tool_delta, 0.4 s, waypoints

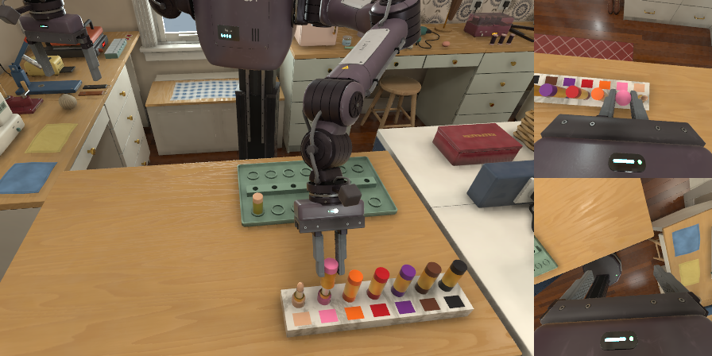R -444 316 718, 0 100 0, -98 0 18, 110. L 117 491 321, 7 83 -56, -99 0 -12, 25. Base. Camera 1500, 1 66 75, 100 -1 0

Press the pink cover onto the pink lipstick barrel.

R501500500 L484501522500501500475 B500500500
